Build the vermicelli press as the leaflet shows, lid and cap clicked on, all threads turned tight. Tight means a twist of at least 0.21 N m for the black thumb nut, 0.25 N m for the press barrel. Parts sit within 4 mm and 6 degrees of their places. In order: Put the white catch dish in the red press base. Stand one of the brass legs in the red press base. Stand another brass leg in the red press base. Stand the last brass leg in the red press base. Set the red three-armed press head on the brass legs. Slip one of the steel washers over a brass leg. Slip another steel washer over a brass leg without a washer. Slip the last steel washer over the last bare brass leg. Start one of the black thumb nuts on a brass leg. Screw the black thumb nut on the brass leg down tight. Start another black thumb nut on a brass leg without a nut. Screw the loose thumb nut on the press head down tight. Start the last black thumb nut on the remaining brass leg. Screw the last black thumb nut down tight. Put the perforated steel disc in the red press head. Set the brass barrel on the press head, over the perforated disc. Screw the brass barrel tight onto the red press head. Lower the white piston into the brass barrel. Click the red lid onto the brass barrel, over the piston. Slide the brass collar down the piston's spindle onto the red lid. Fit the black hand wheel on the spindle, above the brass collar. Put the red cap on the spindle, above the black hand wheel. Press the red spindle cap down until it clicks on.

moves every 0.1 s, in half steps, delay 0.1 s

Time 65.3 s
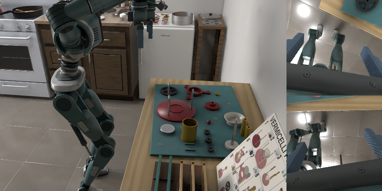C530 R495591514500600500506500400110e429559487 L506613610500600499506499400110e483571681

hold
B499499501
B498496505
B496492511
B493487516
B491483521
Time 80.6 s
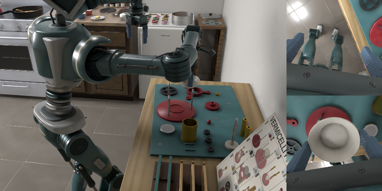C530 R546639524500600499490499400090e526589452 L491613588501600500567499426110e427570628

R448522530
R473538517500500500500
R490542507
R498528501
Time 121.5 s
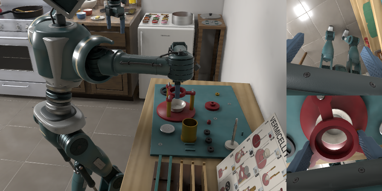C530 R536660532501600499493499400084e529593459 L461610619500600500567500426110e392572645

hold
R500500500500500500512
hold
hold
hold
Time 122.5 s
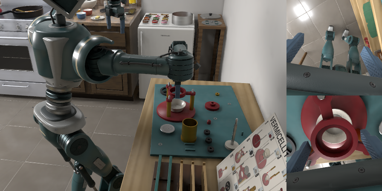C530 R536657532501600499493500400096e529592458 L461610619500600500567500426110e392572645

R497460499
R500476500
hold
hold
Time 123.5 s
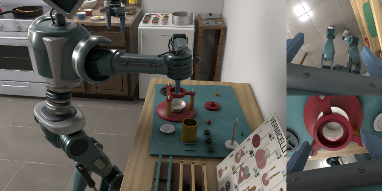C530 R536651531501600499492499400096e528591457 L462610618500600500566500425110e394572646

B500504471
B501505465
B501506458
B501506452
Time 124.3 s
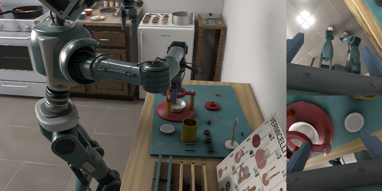C530 R532651504501600499468499405096e506591434 L481610607500600500546500411110e421572650

B501510429
B502510426
B502510423
B502511420
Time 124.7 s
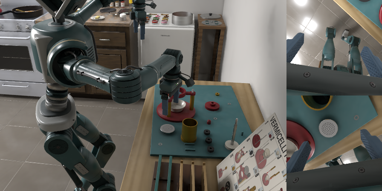C530 R523651483500600499449499414096e483591420 L495610594500600500526500404110e446572648

B501511419
B502512416
B502512415
B502512415
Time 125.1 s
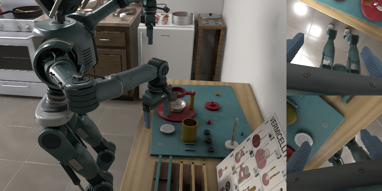C530 R508651461500600499430499429096e453591409 L507609575500600500502500400110e473572640

B502511416
B502511417
B502511418
B501511419
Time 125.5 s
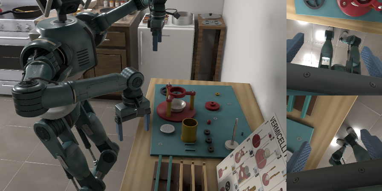C530 R486651442500600499414499450096e420591406 L515610553500600500476500403110e499572624

B501511420
B502511425
B502510428
B501509431
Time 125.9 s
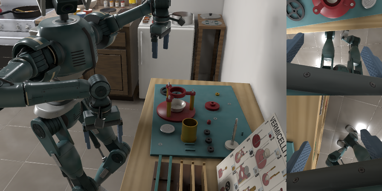C530 R462651430500600499404500472096e390591411 L517609531500600500454500411110e518572604

B501509434
B501509438
B501508444
B501507450
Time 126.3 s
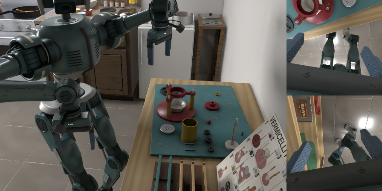C530 R440651425500600499400500492096e366591421 L514609512500600500437500423110e530572584

B501506454
B501505460
B501504467
B500504473
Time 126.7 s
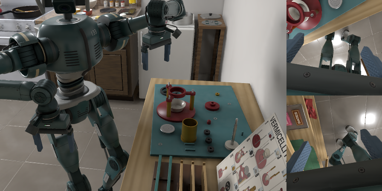C530 R425651424499600499400499506096e350591431 L510610500500600500426500432110e536572569

B500503478
B500502485
B500501492
hold
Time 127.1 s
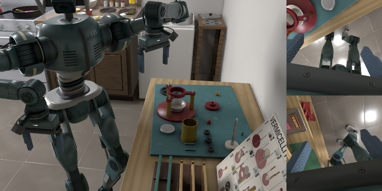C530 R417651424499600499401499513096e343591436 L508609494500600500422500438110e538572561

hold
L524514507500496500460
L550530514500492500460
L572544521500484500460
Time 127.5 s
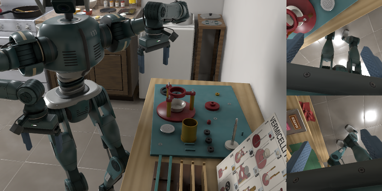C530 R417651424499600499401499513096e343591436 L509611495500600500422500437107e539573562

L580554523500478500460
L583558524500476500460
L583560524500476500460
L581560525500476500460e507528539
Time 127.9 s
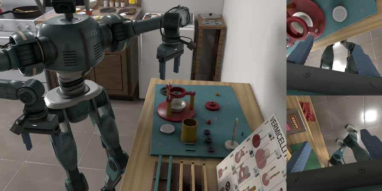C530 R417651424499600499401499513096e343591436 L526622499499600500433500426071e543581572

L581560525500476500465e504522534
L582560522499476498500
L582562522499476498500
L580562523502476499500
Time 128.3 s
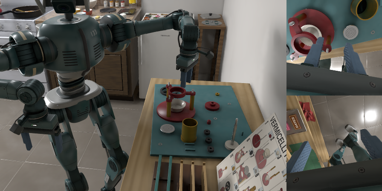C530 R417651424499600499401499513096e343591436 L545635504499600500447499415035e544587580

L581564525502476499500
L579564521499478498500
L578568522499476498500
L575572521499476498500
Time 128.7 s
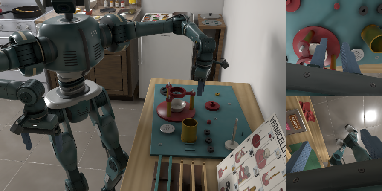C530 R417651424499600499401499513096e343591436 L562649509500600500463500407027e544593582

L571574519499476498500
L563580516500478500500
L550582514500482500500
L529570507499490498500
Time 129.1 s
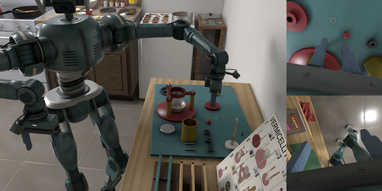C530 R417651424499600499401499513096e343591436 L578665513499600500480500402027e545599580

L511552503499496498500e501512488
L503528501
hold
hold
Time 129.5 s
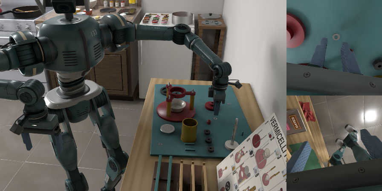C530 R417651424499600499401499513096e343591436 L582677514500600500485500401027e545603577

hold
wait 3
L499500498
hold
hold
